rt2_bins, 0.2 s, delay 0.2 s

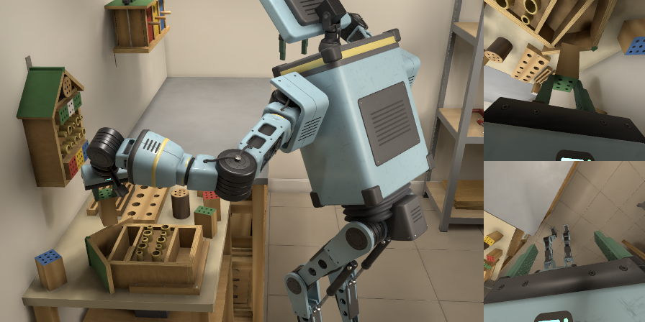R 399 -166 1175, 0 0 -100, 0 -100 0, 110. L 262 731 990, 48 -14 -87, 30 95 1, 38. Base. Camera -837 1251 1665, 66 -61 -45, -68 -73 -1

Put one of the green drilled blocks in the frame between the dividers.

0 128 128 128 128 128 128 0 120 119 128 128 127 100 190 128 128 128
